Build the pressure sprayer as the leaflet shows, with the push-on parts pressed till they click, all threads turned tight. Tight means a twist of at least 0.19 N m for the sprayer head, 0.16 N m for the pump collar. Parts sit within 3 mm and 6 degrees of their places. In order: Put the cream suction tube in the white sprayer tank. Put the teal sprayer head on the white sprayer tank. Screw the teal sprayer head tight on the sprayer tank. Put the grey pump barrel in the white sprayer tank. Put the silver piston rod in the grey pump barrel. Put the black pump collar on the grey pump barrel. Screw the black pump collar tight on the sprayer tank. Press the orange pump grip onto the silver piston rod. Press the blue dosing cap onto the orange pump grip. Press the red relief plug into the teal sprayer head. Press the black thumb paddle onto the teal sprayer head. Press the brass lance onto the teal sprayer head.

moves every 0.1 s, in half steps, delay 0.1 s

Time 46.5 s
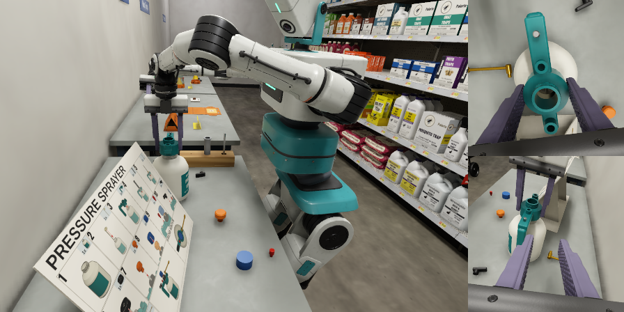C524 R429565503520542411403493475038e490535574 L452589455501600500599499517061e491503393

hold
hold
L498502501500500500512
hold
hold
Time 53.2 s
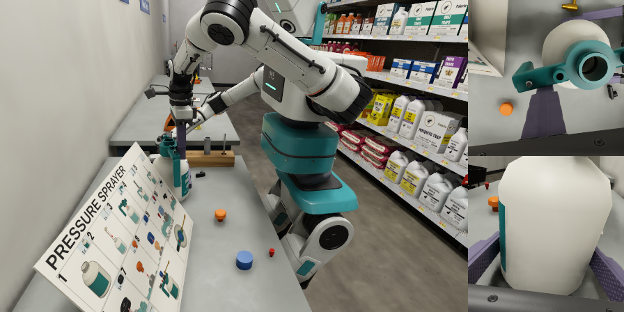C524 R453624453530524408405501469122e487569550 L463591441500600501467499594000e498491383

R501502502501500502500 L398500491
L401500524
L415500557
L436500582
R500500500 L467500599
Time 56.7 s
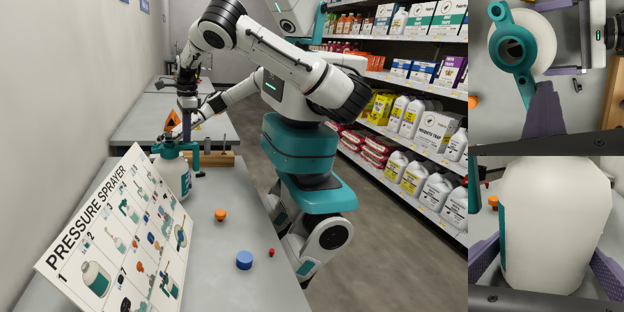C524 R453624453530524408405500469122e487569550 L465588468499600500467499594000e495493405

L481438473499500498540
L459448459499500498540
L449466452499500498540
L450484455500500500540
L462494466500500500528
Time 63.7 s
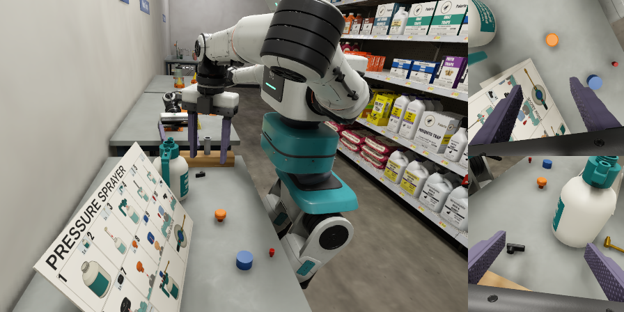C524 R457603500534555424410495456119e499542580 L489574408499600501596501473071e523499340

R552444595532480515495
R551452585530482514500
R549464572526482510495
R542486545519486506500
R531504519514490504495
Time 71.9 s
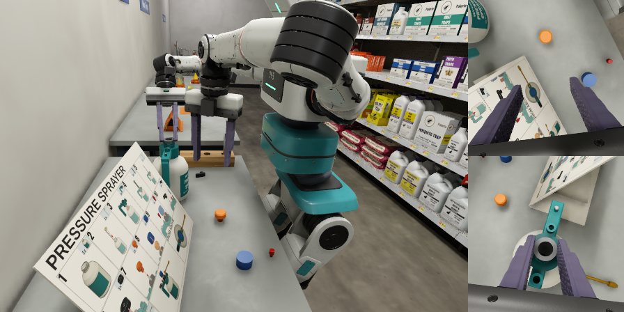C524 R452580453514582445403500476034e477529557 L491574406500600500596500473071e525500339

hold
hold
R497482511
R495466525
R498458540504506494500
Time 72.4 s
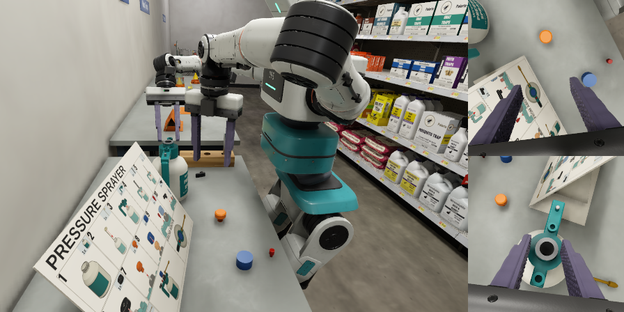C524 R452579454514582445403500476045e478528558 L491574406500600500596500473071e525500339

R510460556510514486500
R530474579519528475500
R549492598531542465495
R559506605537552459500
R563514604541556459500e538480540
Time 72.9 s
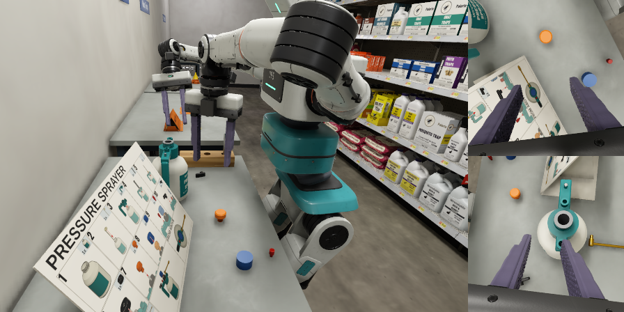C524 R458571472518586453402519497045e484523567 L491574406500600500596500473071e525500339

R562518602544558460500e536480534
R564518601547558464495
R566522599549560469500
R565524597550560473500
R563528595551560477500
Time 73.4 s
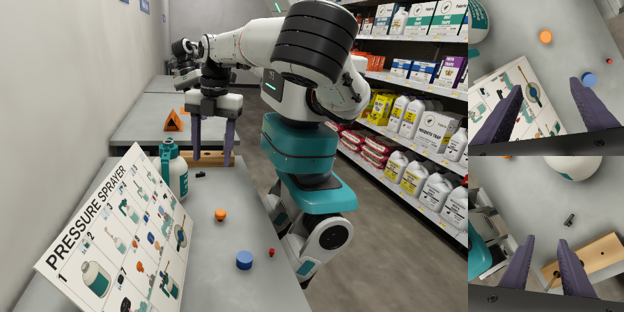C524 R475575500529593477428537559035e495519578 L491574406500600500596500473071e525500339

R561532592552558479500
R557534578549554484500
R549534562543546490497
R536530541534534493497
R522526522522522497497
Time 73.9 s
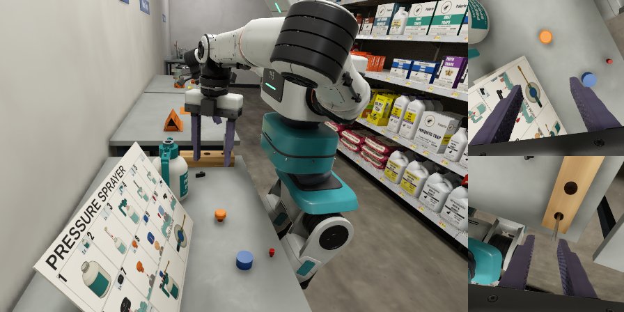C524 R490584522538592500474510596035e504521585 L491574406500600500596500473071e525500339

R509516510512512498497
hold
hold
hold
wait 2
R508516499500498500491
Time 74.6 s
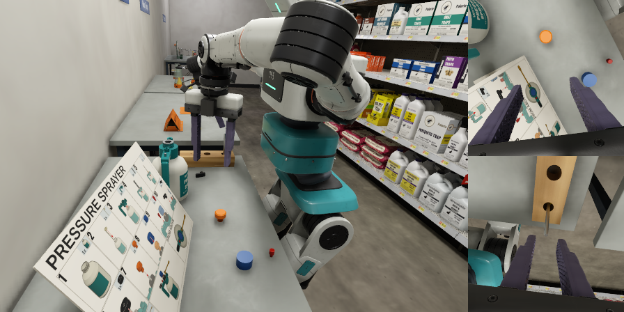C524 R493587525540591506485500599032e505522585 L491574406500600500596500473071e525500339

R517534501
R521544501
R520546502e508506504
R518540503
R513528502
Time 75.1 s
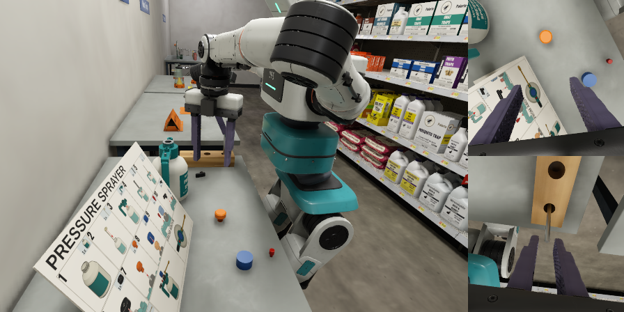C524 R497596525540591507484500599023e506524586 L491574406500600500596500473071e525500339

R507514502
R503506501500500500477
hold
hold
hold
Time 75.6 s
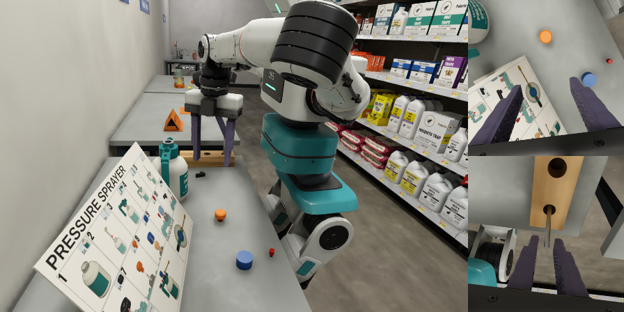C524 R499600525540591507485500599023e506525586 L491574406500600500596500473071e525500339

hold
hold
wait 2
R500478500
R500456500
R502440499
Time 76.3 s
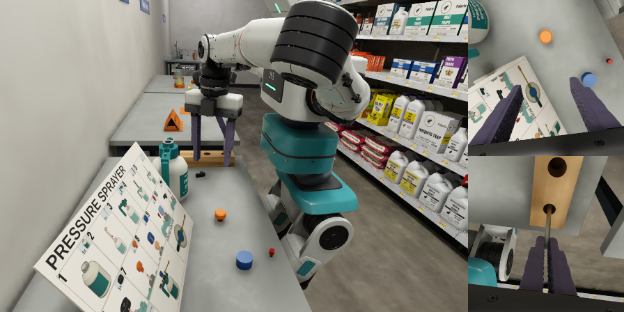C524 R499598525540591506485500599006e507525587 L491574406500600500596500473071e525500339

R499434496500502500500
R487430481500506500500
R474428460500510500500
R458426436500518500500
R448428416501524502500e434452446
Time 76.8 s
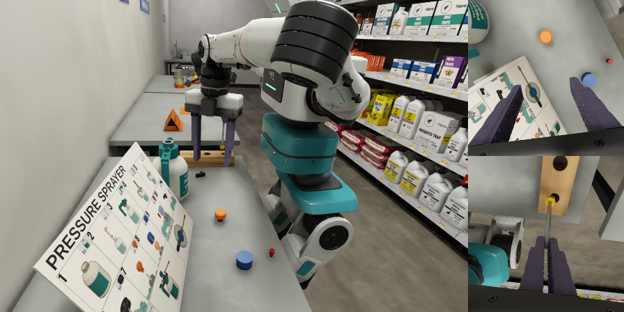C524 R496580521540592505489500599006e504520585 L491574406500600500596500473071e525500339

R442432405499528503500e435448437
R439434402499530503500
R436438401499530503500
R436440399499530503500
R436442399498532501500
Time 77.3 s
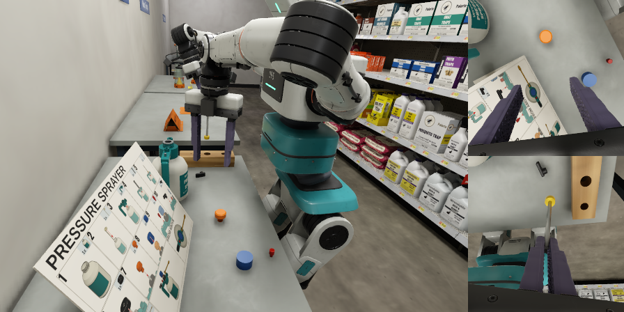C524 R480561496538592495514499599006e487508567 L491574406500600500596500473071e525500339

R436444399498532501500
R435448397498532501500
R433452398498532501500
R437460405497528499500
R446474417497526499500
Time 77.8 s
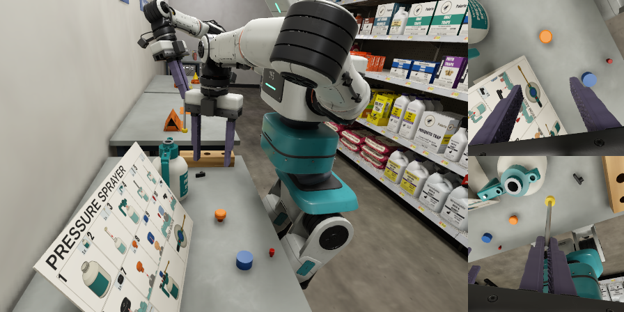C524 R463546468536592484542500591006e476499543 L491574406500600500596500473071e525500339

R460496442498520501500e491490446
R474514464498514501500
R486514483498508501500
hold
hold
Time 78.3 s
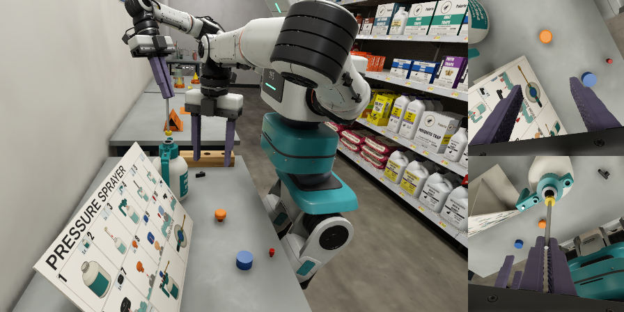C524 R454545454534591477556500583006e474497530 L491574406500600500596500473071e525500339

hold
R498522501502500499500
R497546499
R497568499
R498582501
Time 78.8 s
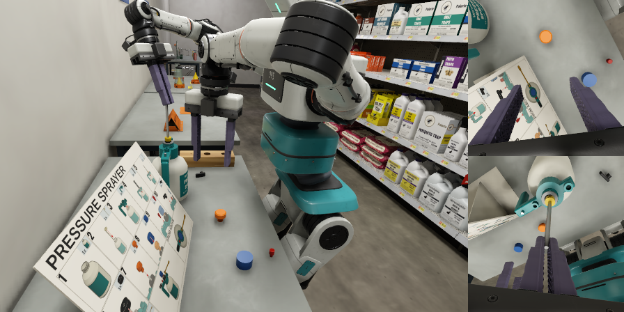C524 R453554454534591477557499583006e472501531 L491574406500600500596500473071e525500339

R500590500
R500588500
R500574500
R500558500
R500542500
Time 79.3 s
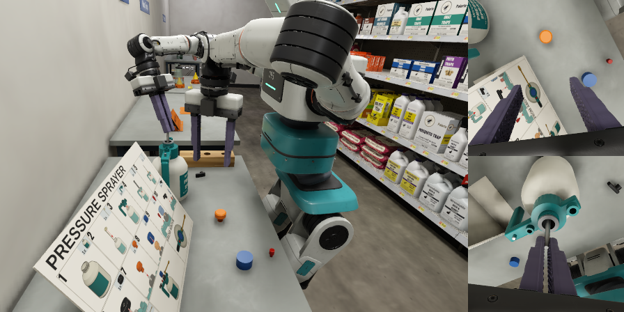C524 R453574454534591477556500583006e470509533 L491574406500600500596500473071e525500339

R500530500
R500514500
R500504500
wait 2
R500502500500500500512
hold
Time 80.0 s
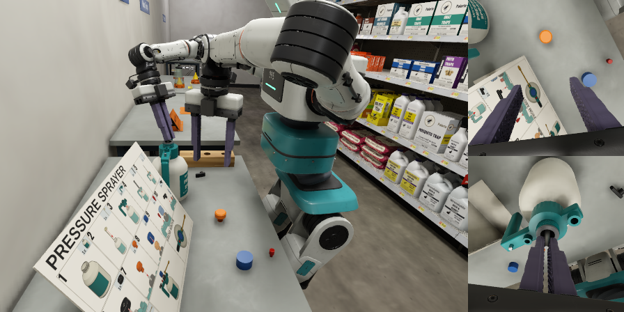C524 R453579454534591477556500583006e470512533 L491574406500600500596500473071e525500339

hold
hold
hold
hold
hold
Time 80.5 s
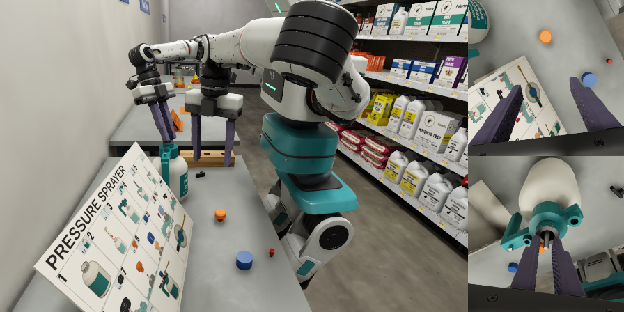C524 R453579454534591477556500583018e470512533 L491574406500600500596500473071e525500339

hold
hold
hold
hold
hold
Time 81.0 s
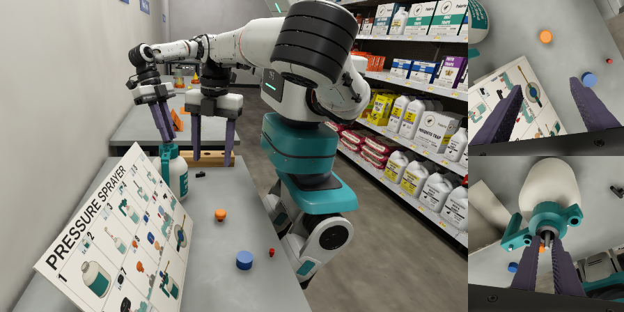C524 R453579454534591477556500583018e470512533 L491574406500600500596500473071e525500339

R491480505
R483462514500498500500
R474460530499490504500
R467474548497480509513
R461510576493460517500
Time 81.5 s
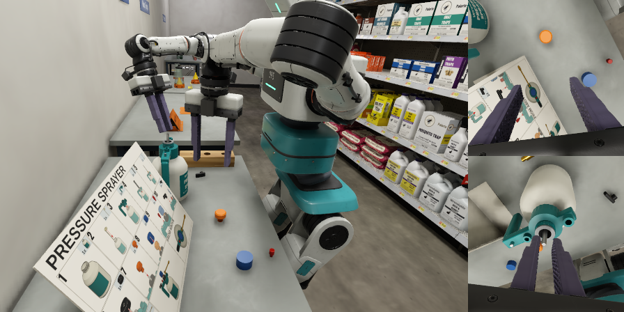C524 R449572458533592478552502585018e470510534 L491574406500600500596500473071e525500339

R456546596489440525529
R458568604490428528500e513528561
R460574603491422530525e518526561
R461580601495418529500e521528558
R461582599497416528500
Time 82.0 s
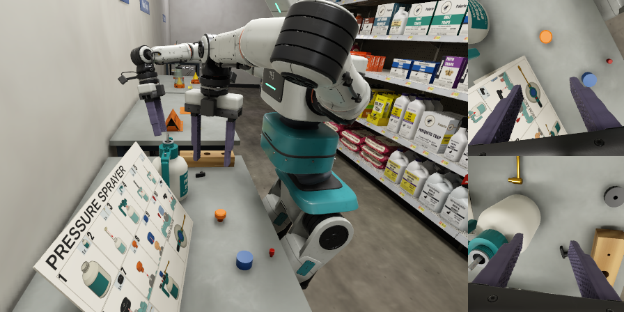C524 R438586484520597486492516598071e473515548 L491574406500600500596500473071e525500339

R462584596500416525500
R465586593502416525500
R470582581503422522500
R475576565506432517500
R484562541506448513500
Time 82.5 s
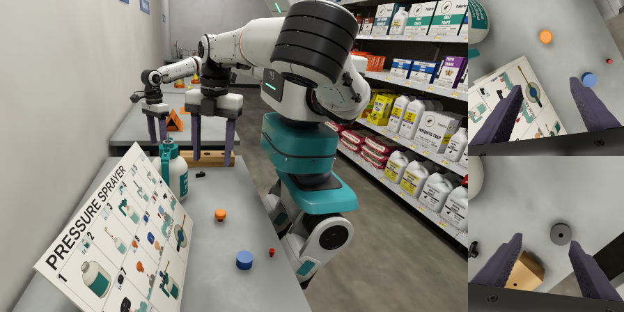C524 R429609508505600497424506565071e479525560 L491574406500600500596500473071e525500339

R490544522505464509500
R496522508502482506500
R498506501501494502500
hold
hold
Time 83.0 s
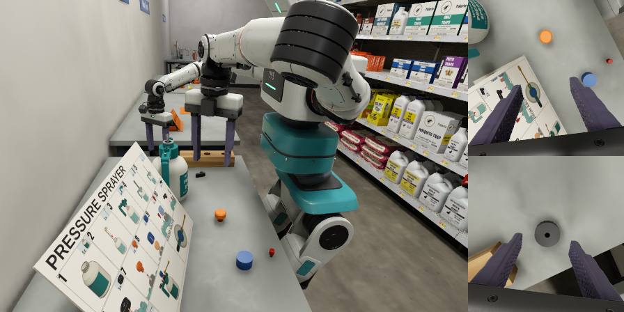C524 R427617513500600500411500546071e480529562 L491574406500600500596500473071e525500339

R498520501500502500493
R496542501
R496552501
R498550501e491516486
R500540500500500500494
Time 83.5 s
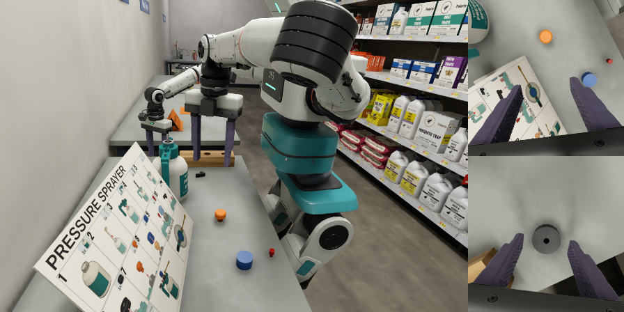C524 R426626513500600500412500547064e479532560 L491574406500600500596500473071e525500339

R500528500500500500493
R500516500500500500493
R500506500500500500493
R500500500500500500493
R500500500500500500493
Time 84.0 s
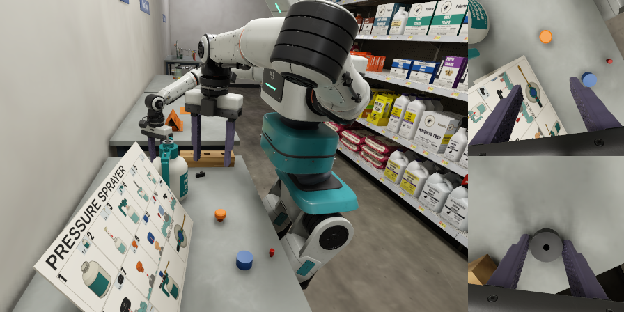C524 R426631513501600500412500547047e478534558 L491574406500600500596500473071e525500339

R500500500500500500493
hold
hold
R500500500500500500493
R500500500500500500504
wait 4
R500478500
R499454498500498500500
R502430493500484500500
R506416487500466500500
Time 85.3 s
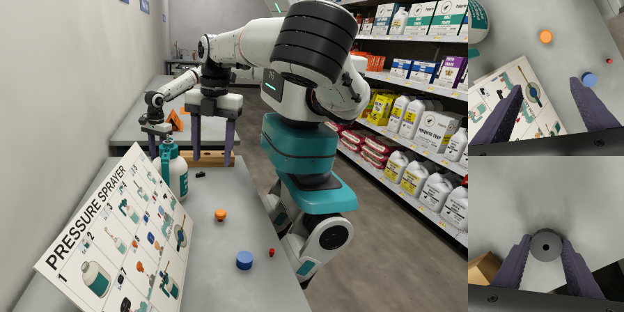C524 R426626513500600500411500546045e478532559 L491574406500600500596500473071e525500339

R510400478500446500500
R515390468499428498500
R519388456499418498500
R521390447500414500500
R525396441500412500500e489452472
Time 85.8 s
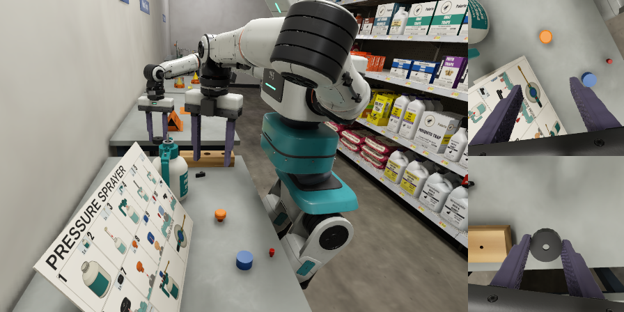C524 R429599506500600500400500494045e479522561 L491574406500600500596500473071e525500339

R529402434501410497500
R532412424502410499500
R535420419500410500500
R537430412499410498500
R539440407499410498500
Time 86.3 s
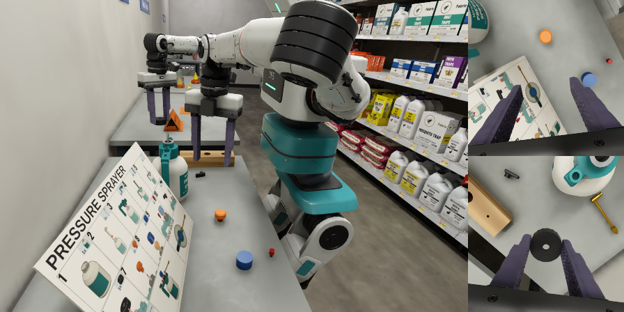C524 R437574487499600500439500421045e476510551 L491574406500600500596500473071e525500339

R542456402500410500500e480476426
R543470400500412500500e484480425
R538492410498420501500e486492431
R532512424498432501500
R521526453498448501500
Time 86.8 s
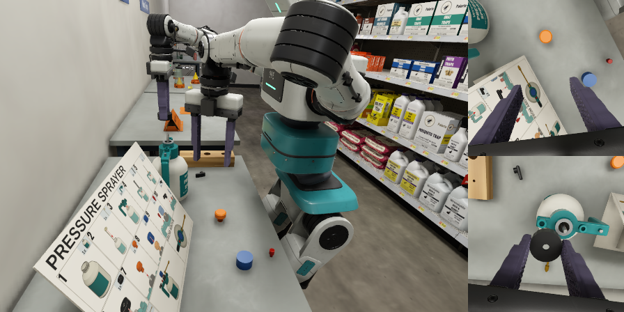C524 R448563461500600501516501401045e471505532 L491574406500600500596500473071e525500339

R508528479500464500500
R502520493499482498500
hold
hold
hold
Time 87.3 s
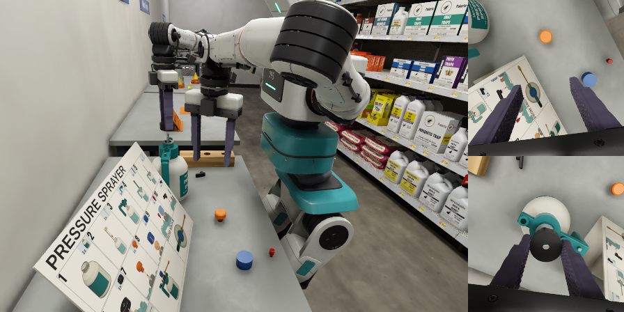C524 R451568454500600500544500410045e470508527 L491574406500600500596500473071e525500339

R501518504
R500534506501502502500
R499538504
R500532500
R500526500
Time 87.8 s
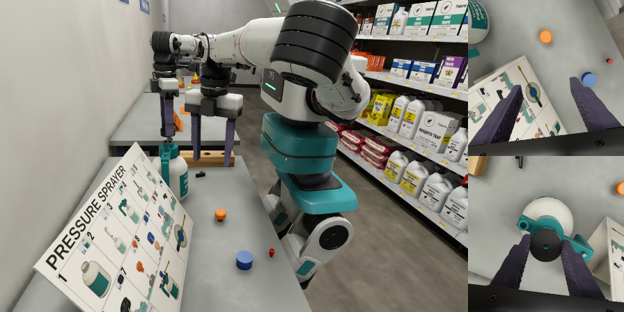C524 R451575455499600500543500410045e469511528 L491574406500600500596500473071e525500339

R500520500
R500518500
R500518500
R500516500
R500516500
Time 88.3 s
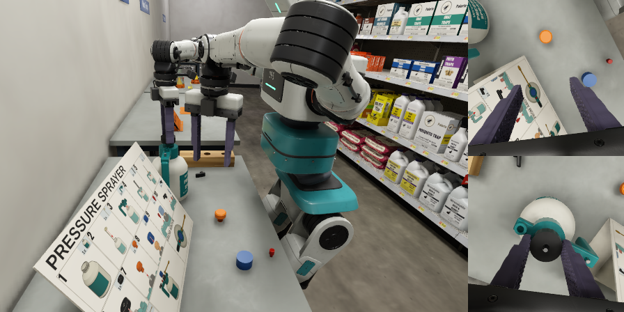C524 R451580455499600500543500410045e469514528 L491574406500600500596500473071e525500339

hold
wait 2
R500504500500498500511
hold
R500504500500500500500
hold
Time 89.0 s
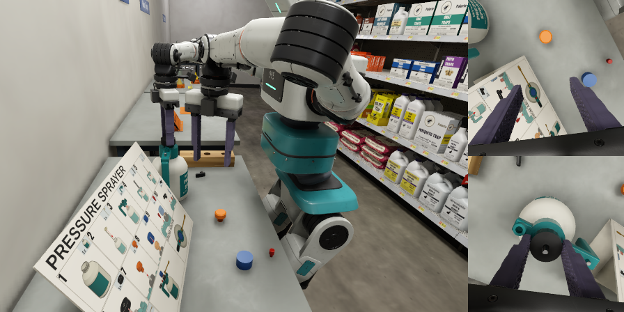C524 R451582455499600500543500410055e468515528 L491574406500600500596500473071e525500339

hold
hold
R500478500 L492498509500484500500
R500456500 L483496520500464500500
R498438501495508497500 L473492534500444500500e471472535
R496432508491518492515 L466488543500428500494e465464547
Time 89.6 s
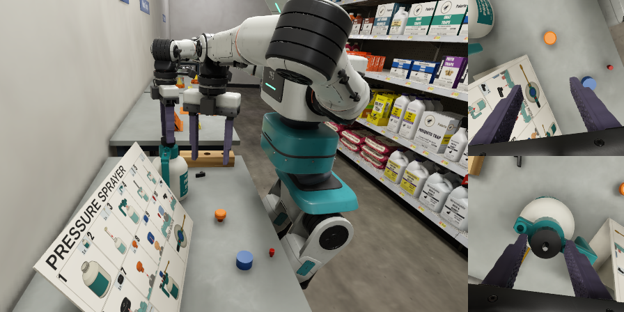C524 R451577455499600500543500410056e469513528 L489574408500600500599500485071e523499341

R485430524482534485500 L460484551500418500500e462466552
R473444540476548476533 L457482554500410500500e462468559
R467492548474556471500 L455482557502406499500e466466564
R471544545474558466540 L453482557502406499494
R478576535477558461524 L455482555501408502500
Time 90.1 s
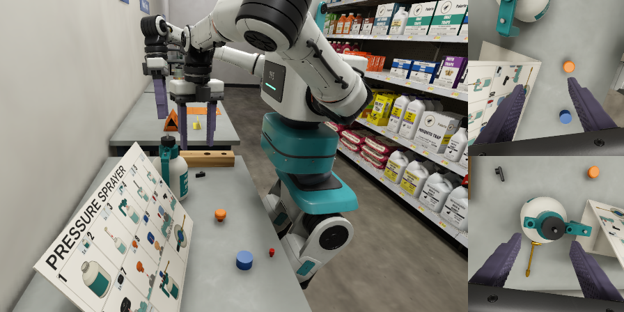C524 R447564462512597481508480402084e472512541 L479570421501600500581500559065e513490356

R482586523478556459525 L455482555501408502500
R490590514481554456500e514568537 L455482555501406502500
R494592508485552452500e512564523 L455482557500406500500
R497592505486548450500e510568511 L455484557500406500500
R500590500487544447500e505568496 L453486555501406502500
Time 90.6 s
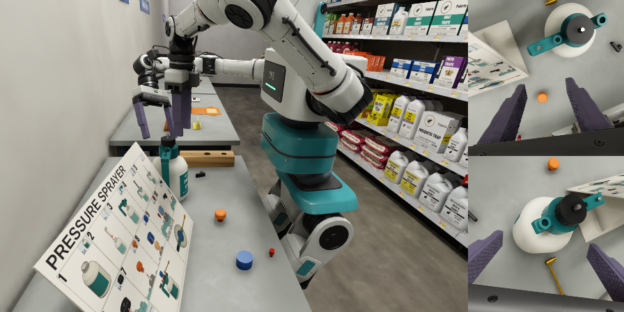C524 R442586468532582451448472419128e475531553 L466565437500600500506500600059e506483375

R503580495490538451500 L453488555501408502500
R505568490492532456500 L457494554501410502500
R507548489495522466500 L461504548500416500500
R507530489497514478500 L469512540500426500500e492506559
R503514491499508490500 L481518525501444502500e496502539
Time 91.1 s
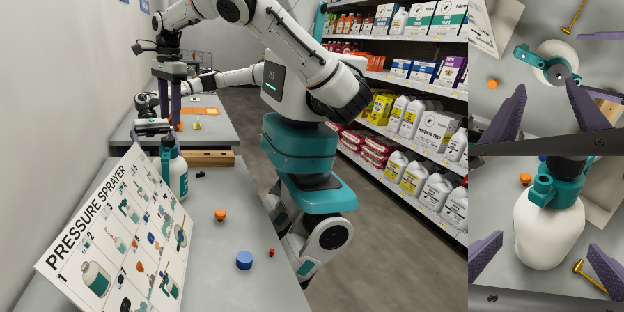C524 R443606467544560433418496443128e476547550 L454563451500600499429501570059e502481395

L489518512501462502500e500502519
L497512503503482501500
L500506500
L499500498500500500500
L500500500
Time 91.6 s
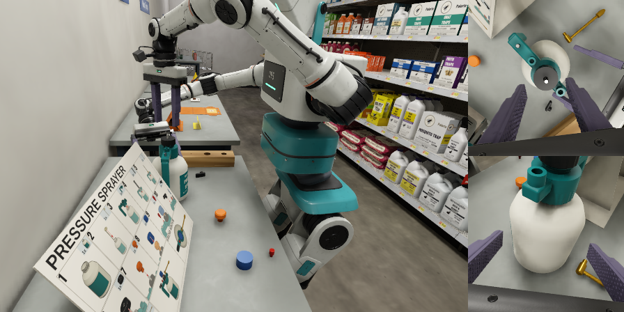C524 R444608466544557431416500446128e476549550 L451566455500600500411500546059e501482401

hold
R502502499
R510508491499498498500
R517518482501498497500
R520526472
